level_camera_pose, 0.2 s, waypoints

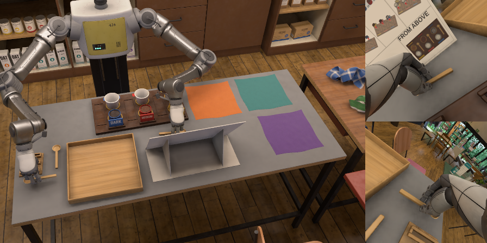R -588 1365 886, 0 100 -2, 25 -2 -97, 7, tips 16 35 135, 26 58 136, 7 58 135, -11 47 60. L 7 1394 1198, 0 100 1, -18 -1 98, 7, tips 16 -38 134, 26 -60 136, 6 -62 135, -11 -43 65. Base. Camera 2231, 3 74 67, 100 -3 0
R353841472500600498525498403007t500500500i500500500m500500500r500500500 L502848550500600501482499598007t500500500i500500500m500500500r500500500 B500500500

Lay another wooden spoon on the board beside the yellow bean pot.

R353841472500600498525498403000t499521493i497490496m499492496r500499500 L502848550500600501482499598000t502482494i497510496m500507497r500499498
